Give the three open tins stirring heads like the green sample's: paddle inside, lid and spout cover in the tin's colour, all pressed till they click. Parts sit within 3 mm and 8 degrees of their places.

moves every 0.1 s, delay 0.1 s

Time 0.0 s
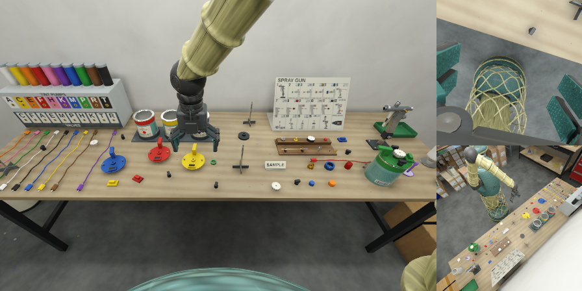C543 R480608363500600501600500501112e542467302

hold
R500497500
R500491500e500492500
R500484500e499483501
R499477500e500477500
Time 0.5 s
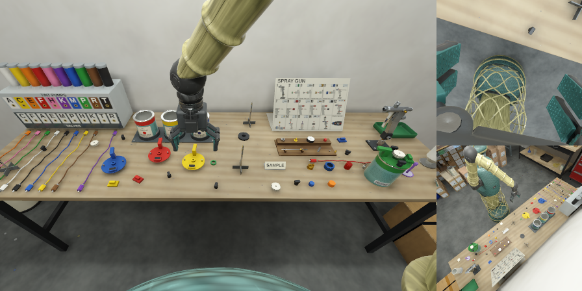C543 R480607363500600501600500501112e542468301

R499474499e502477498
R500474500e502477497
R501478500e500479499
R500480500e500480500
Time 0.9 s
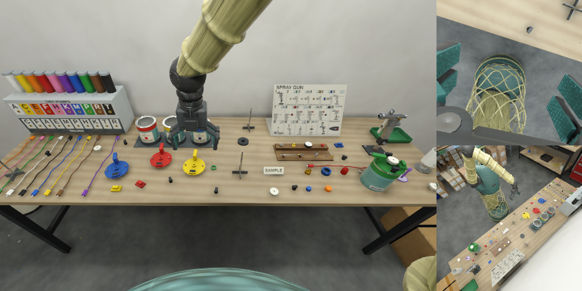C543 R480606363500600501600500501112e542466301

R499481500e500480501
R500481500e500480501
R500481499e499480501
R500485499e498481503
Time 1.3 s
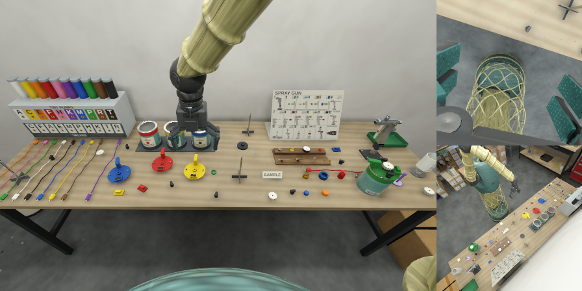C543 R480606363500600501600500501112e543468301

R500492500e498488503
hold
hold
R500499500
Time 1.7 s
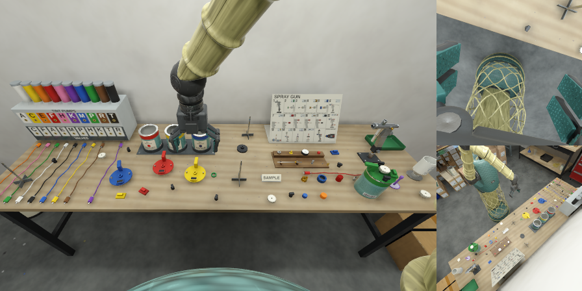C543 R480608363500600501600500501112e542467302

hold
hold
B506500503
B517500509
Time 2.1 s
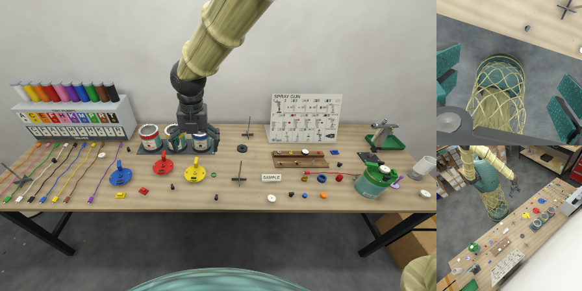C543 R480608363500600501600500501112e542467302

B531500515
B543501521
R498502504 B551501526
B555501527
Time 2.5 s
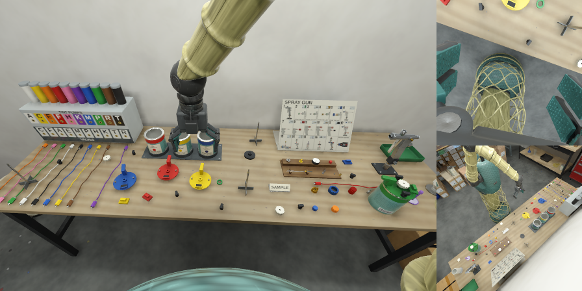C543 R480608363500600501600500501112e542467301

B556501527
B551501526
B544501523
B533501516
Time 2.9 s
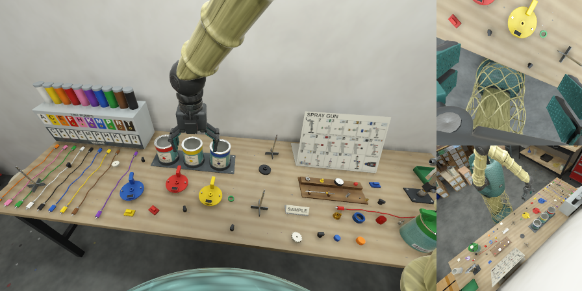C543 R480608363500600501600500501112e542467298

R501498496 B520500509
hold
hold
hold
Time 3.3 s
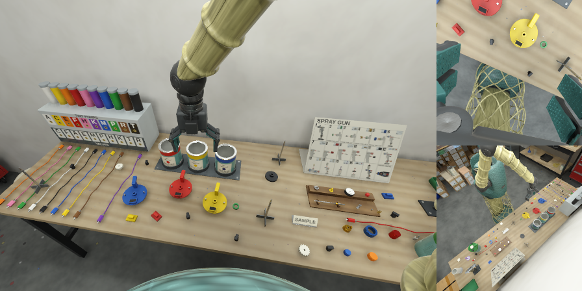C543 R480608363500600500600500501112e542467301

hold
hold
hold
R500499499
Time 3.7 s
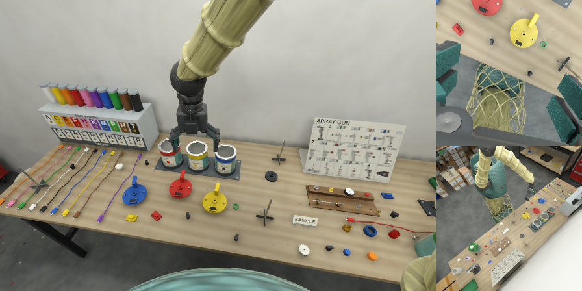C543 R480608363500600501600500501112e542467301

hold
hold
hold
R513500498500500500460
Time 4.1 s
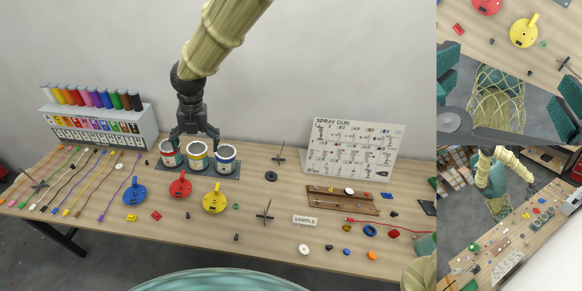C543 R480608363500600501600500501112e542467301

R528499495500499500460
R544499493500499500460
R555500492500499500460
R560502491500498500464e544494488
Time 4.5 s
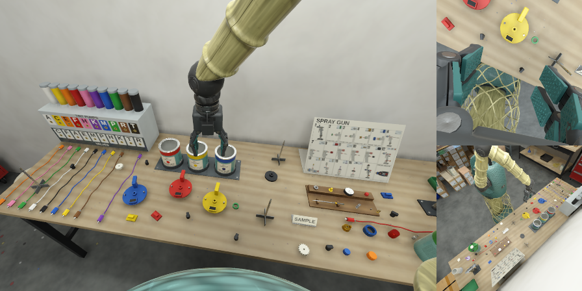C543 R494608361500600501600500502063e549465299

R560503491e545496489
R561508490499498499500e541499491
R561514491499498499500e537501493
R558522492500498499500e532505498
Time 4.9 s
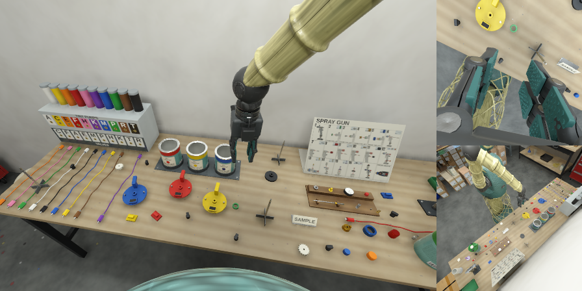C543 R521611357499600500600501505040e569463295

R554530492500498499500
R546540492500498499500
R537548494500498499500
R525552497500498499500
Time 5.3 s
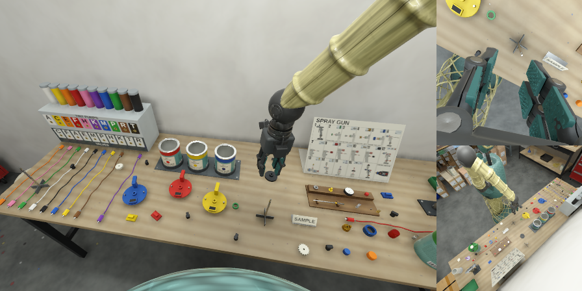C543 R542625354499600500600501508040e580467297

R515551498500498499500
R508541499
R503528499
R500514499
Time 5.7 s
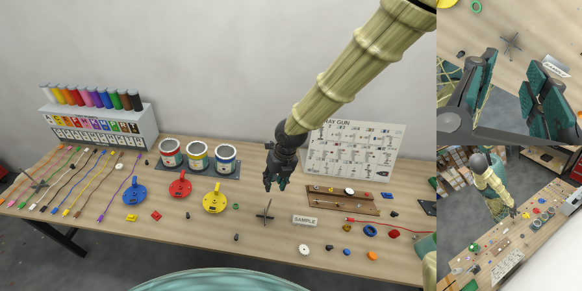C543 R549645353500600500600500510040e575476312

hold
hold
hold
R501510502e500507509
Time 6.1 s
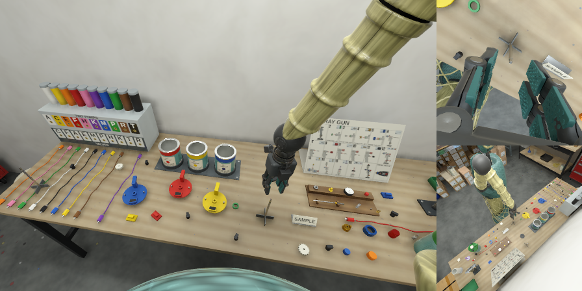C543 R549647353500600500600500510040e572478316

R501520504e496515519
R501527506e489519524
R501528506e485520524
R500528504e485521524
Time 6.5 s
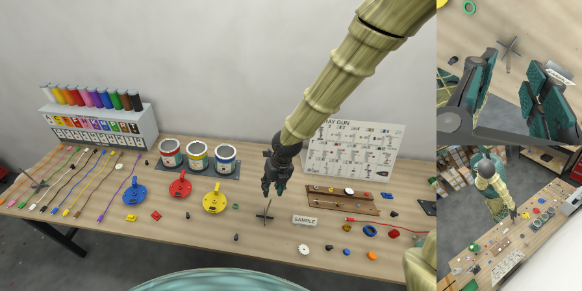C543 R549656355500600500600500510040e570483322

R500526503e485520522
R500525501e485519520
R500523501500500500500e485518517
R500517500
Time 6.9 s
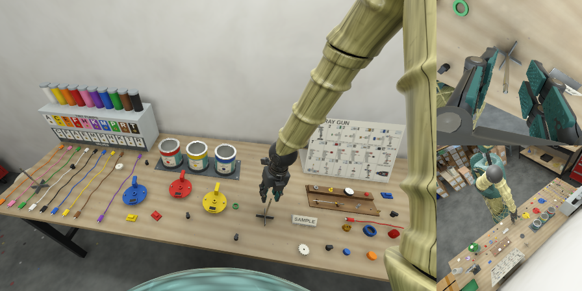C543 R549668356500600500600500510040e564492332

R500512499
R500505499
hold
R499500500
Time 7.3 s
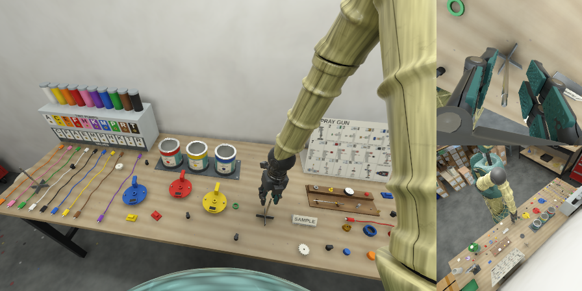C543 R550672356500600500599500510040e560496336

R499500500500500500460
hold
hold
hold
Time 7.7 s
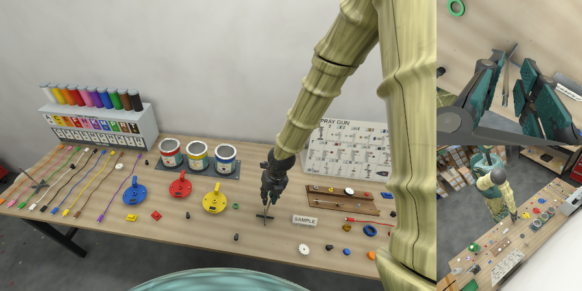C543 R550672356500600500599500510011e560496336

hold
hold
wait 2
R500487500
R500473501
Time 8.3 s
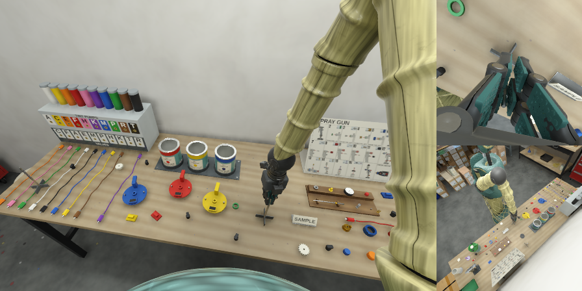C543 R550672356500600500599500510007e560496336

R498459503
R496450506
R492446513
R488447521e531477468
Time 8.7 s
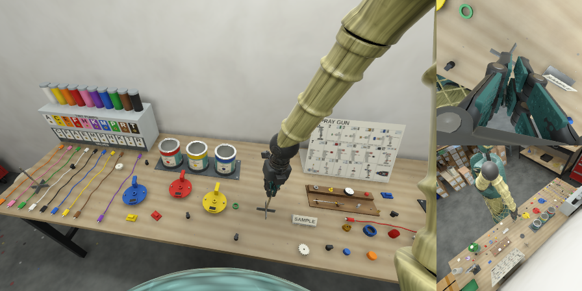C543 R549656358500600500600500510007e569485324

R483452531e524486478
R478460537e513495490
R474470544e503503502
R471479549e495510513
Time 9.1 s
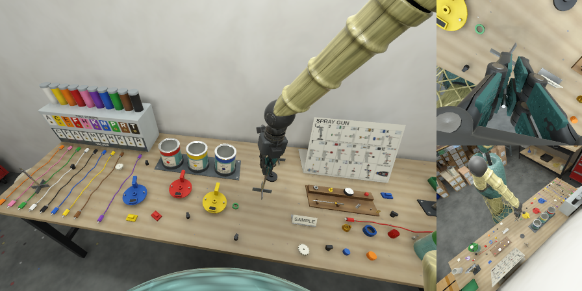C543 R542635370500600500600500510007e578478314

R470488551e488515521
R469494552e484518525
R469498552e482522528
R470501551e480524528
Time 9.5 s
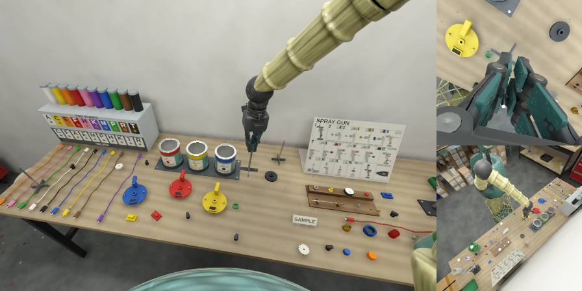C543 R529628391500600499600500510007e574484322

R469502552e478527529
R470504552e477528528
R472506548e477529527
R474508543e479529524
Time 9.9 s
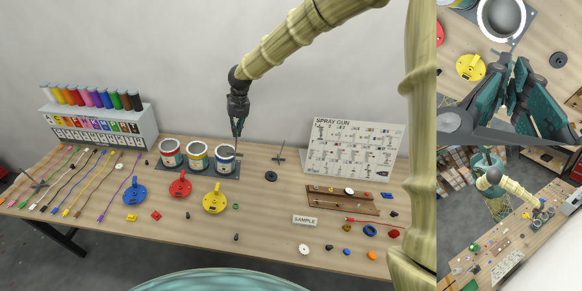C543 R515629416500600499600500510007e563499338

R481510531e484524518
R489511519
R495506509
R499502502501499500500
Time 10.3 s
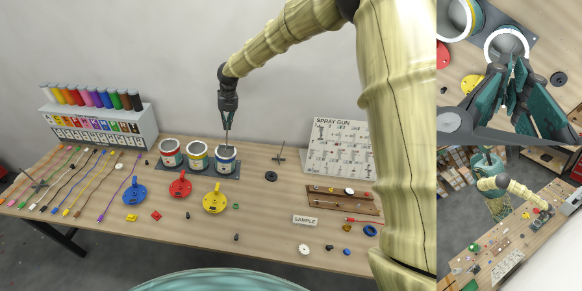C543 R508633427500600499599500510007e558506343

hold
hold
R499509499
R499520499500501500500
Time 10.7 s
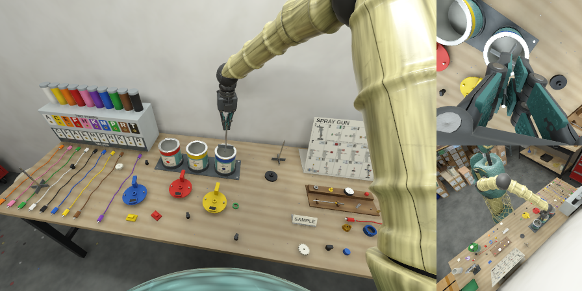C543 R507633428500600500599500511007e557507344

R499532499
R500538499
R500542498
R500540496e497523513
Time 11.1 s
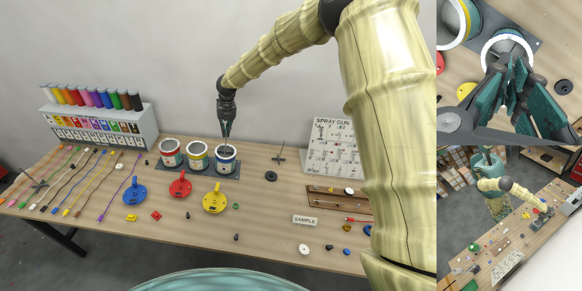C543 R507646428500600500599500510007e555513348

R500536495
R501530497
R500523498
R500517499
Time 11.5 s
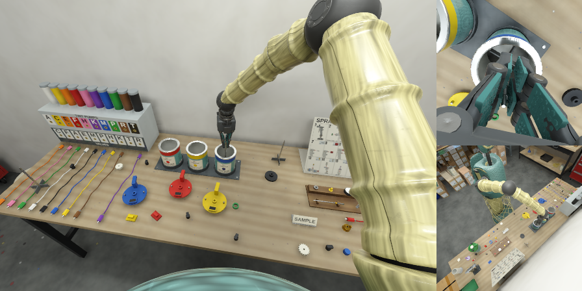C543 R507662426500600500599500510007e553522352

R500514499
R500511499
R500508500
R500506500
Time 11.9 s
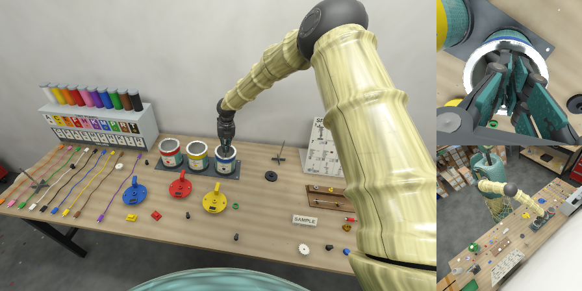C543 R507669426500600500599500510007e552526354

hold
hold
hold
R500501499
R500500499500500500510
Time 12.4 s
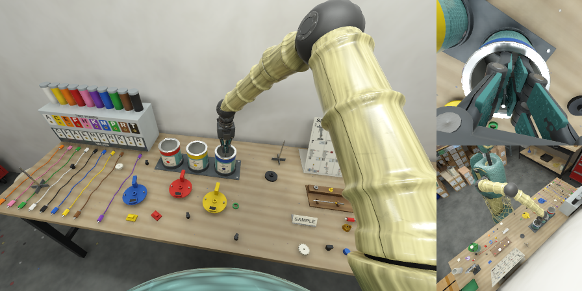C543 R507669427500600500599500510007e552526355

R500500499500500500507
hold
hold
R500499500
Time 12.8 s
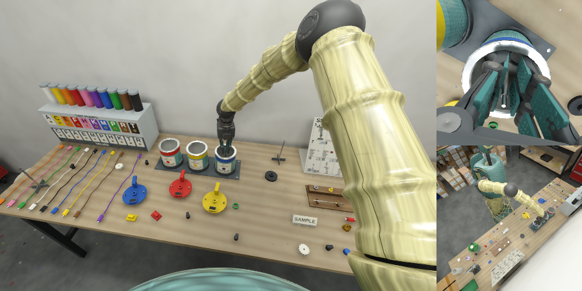C543 R507669426500600500599500510014e552526354

R500495500
R500492500
R500491499
R499493500
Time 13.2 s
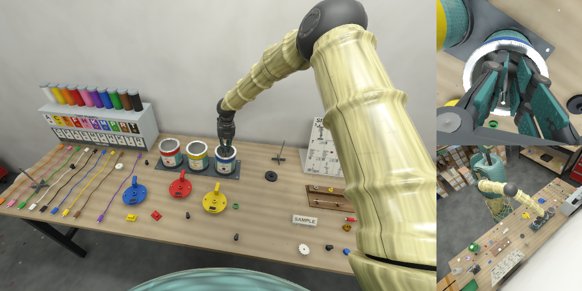C543 R507668426500600500599500510014e552525354

R499496500
hold
R500500500500500500486
hold
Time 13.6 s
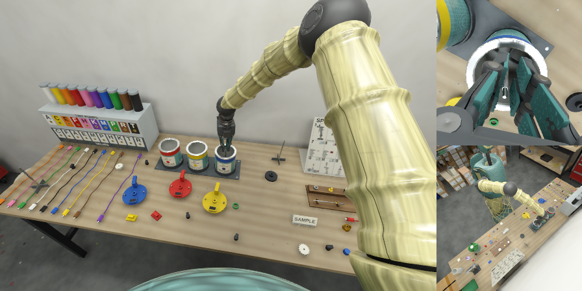C543 R507666426500600500599500510014e552524353

hold
hold
hold
R500499501
R500498502
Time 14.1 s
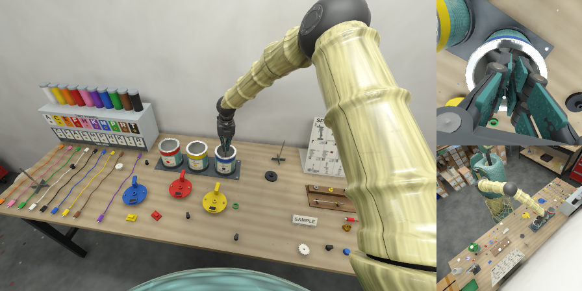C543 R507666426500600500599500510007e552524353

R500499502
R499500502
hold
R499500501
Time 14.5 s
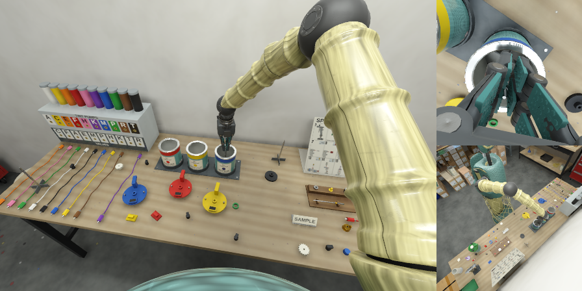C543 R507666427500600500599500510007e552524354

R500501500
hold
hold
R500500500500500500515
hold
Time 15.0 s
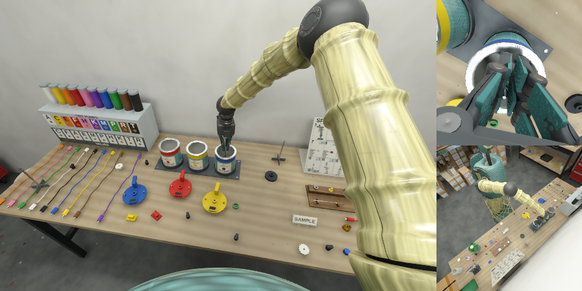C543 R507666428500600500599500510007e552525354

hold
hold
hold
hold
R500487500
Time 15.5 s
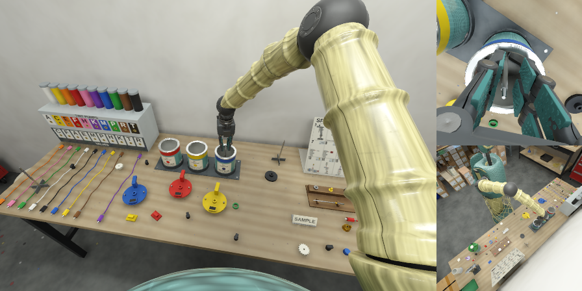C543 R507666428500600500599500510022e552525354

R502474500500500500518
R510469501e515482492
R521474502
R539484507
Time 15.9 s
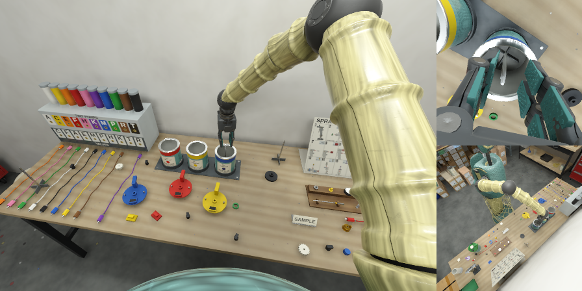C543 R509658428500600500599500510040e555519351

R554494510
R561498511
R563499511e543505496
R563500511e543508496
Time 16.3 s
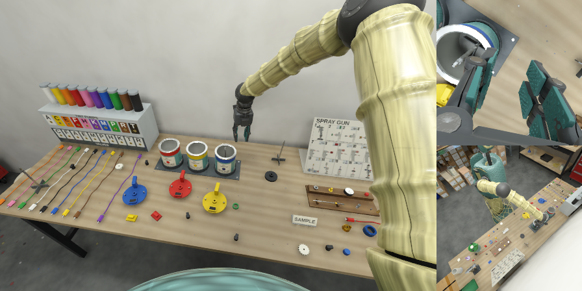C543 R530653431500600500599500510040e569517349

R564500511e541509495
R562500511
R562500511
R559499510
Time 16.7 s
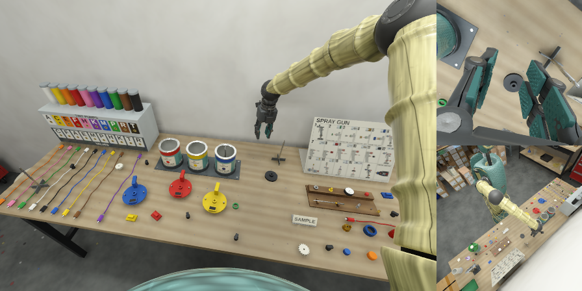C543 R561653437500600500599500510040e591522346

R554500509
R542500507e524510496
R529500504
R514499502
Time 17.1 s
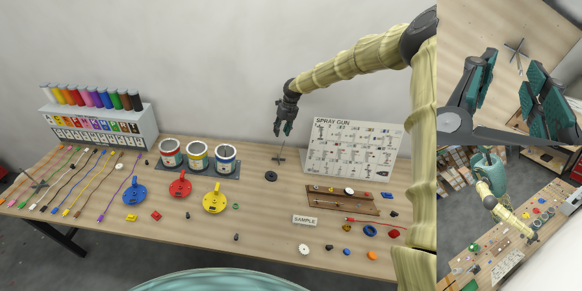C543 R580653440500600500599500510040e600525345

hold
R498499500
hold
hold
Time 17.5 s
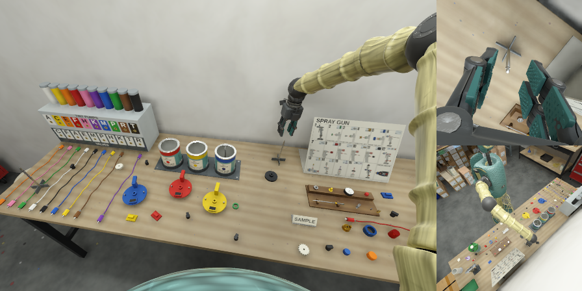C543 R584653441500600500599500510040e602526344

hold
R500511500
R501523501
R501530501
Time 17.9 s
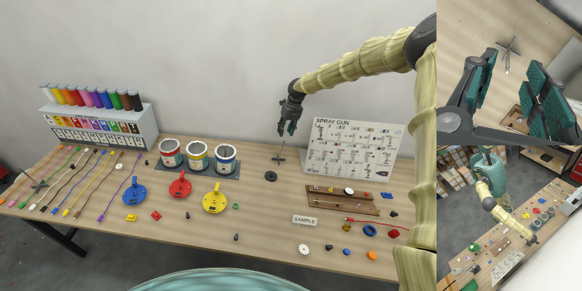C543 R584655441500600500599500510040e601527345

R501528501
R500522500500500500500
R500514499
R499507499
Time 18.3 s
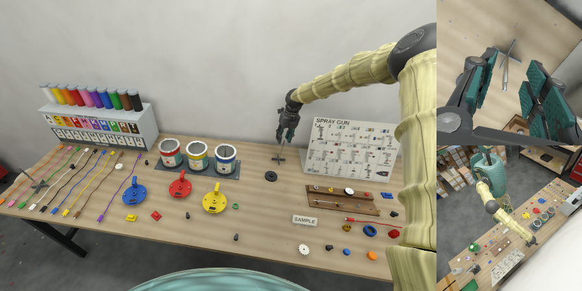C543 R585667441500600500599500510040e600534348

hold
hold
R500499500500500500460
hold
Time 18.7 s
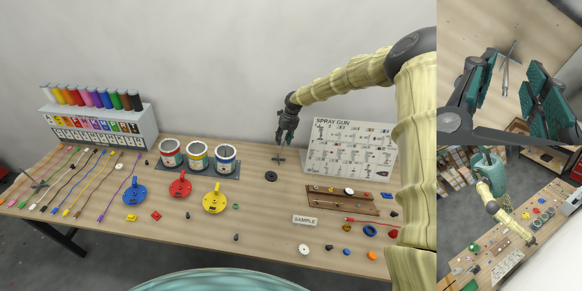C543 R585669441500600500599500510040e600536349

hold
hold
hold
hold
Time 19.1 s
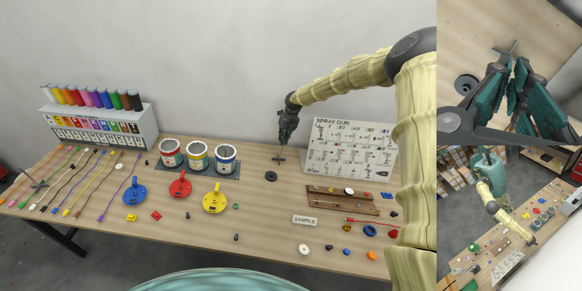C543 R585669441500600500599500510007e600536349

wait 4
R499499499
hold
hold
hold
R499485500
R499470500e504483492
